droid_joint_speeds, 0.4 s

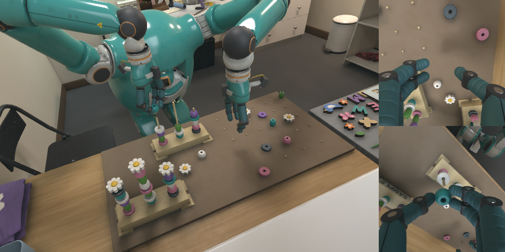R joints 12 146 42 120 139 -73 -66, 376 -171 202, -2 1 -100, -53 85 1, 19, tips 0 -18 145, 12 18 146, -12 18 147. L joints 140 44 -91 85 -69 86 45, 535 11 142, 0 0 -100, 91 -41 0, 38, tips 0 28 145, 12 -27 147, -12 -27 147. Torso joints 310. Base. Camera 909 -345 581, -67 35 -65, 55 83 -12

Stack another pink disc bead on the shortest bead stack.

[-0.02, 0.00, 0.02, 0.00, -0.01, 0.00, 0.01, 0.97, 0.000, -0.004, 0.001, 0.000, 0.002, 0.002, 0.000, 0.000, 0.000, -0.25, -0.37, -0.10, -1.00, -0.08, -0.02, -0.19, 0.70, 0.000, 0.000, 0.000, 0.000, 0.000, 0.000, 0.000, 0.000, 0.000, 0.003, 0.000, 0.000, 0.000]
